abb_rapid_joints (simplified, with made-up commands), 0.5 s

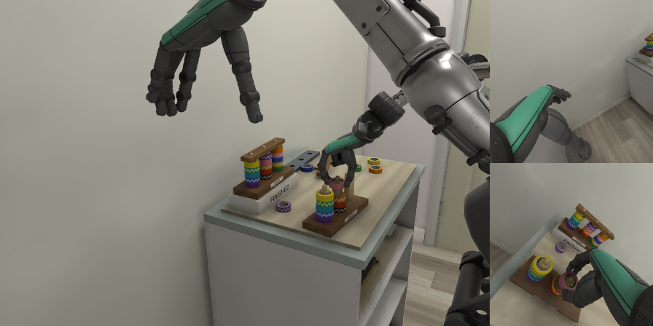R joints 83 46 -94 126 38 -82 87, 444 -87 114, 0 0 -100, 100 -5 0, 34, tips 14 21 124, 23 69 125, 6 70 126, -10 43 56, -22 42 51. L joints 13 87 34 108 89 -95 16, 406 437 422, 0 0 -100, -100 0 0, 96, tips 15 12 123, 21 -106 124, 4 -106 125, -13 -107 122, -28 -104 102. Torso joints 276. Base. Camera 105 811 532, 53 -77 -36, -83 -55 -5
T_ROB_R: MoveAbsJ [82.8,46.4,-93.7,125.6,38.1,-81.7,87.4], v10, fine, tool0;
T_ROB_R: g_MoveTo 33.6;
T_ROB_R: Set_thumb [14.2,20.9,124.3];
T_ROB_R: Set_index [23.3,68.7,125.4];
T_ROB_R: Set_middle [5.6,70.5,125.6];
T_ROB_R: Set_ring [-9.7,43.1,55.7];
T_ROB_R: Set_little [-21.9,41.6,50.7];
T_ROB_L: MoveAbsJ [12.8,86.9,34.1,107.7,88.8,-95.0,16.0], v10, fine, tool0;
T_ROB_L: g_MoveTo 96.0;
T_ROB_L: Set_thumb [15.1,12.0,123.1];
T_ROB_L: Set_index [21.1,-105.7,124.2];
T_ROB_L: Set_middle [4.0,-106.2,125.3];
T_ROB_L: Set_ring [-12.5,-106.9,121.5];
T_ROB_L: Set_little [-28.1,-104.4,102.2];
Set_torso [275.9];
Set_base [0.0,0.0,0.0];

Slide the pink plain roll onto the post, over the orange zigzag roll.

T_ROB_R: MoveAbsJ [80.5,45.7,-95.1,124.1,35.3,-80.5,88.1], v50, fine, tool0;
T_ROB_R: g_MoveTo 18.9;
T_ROB_R: Set_thumb [15.2,41.9,119.3];
T_ROB_R: Set_index [22.1,59.1,123.2];
T_ROB_R: Set_middle [5.5,59.5,122.1];
T_ROB_R: Set_ring [-9.8,43.4,55.5];
T_ROB_R: Set_little [-21.6,41.6,50.7];
T_ROB_L: MoveAbsJ [12.7,86.9,34.1,107.7,88.9,-95.0,16.0], v10, fine, tool0;
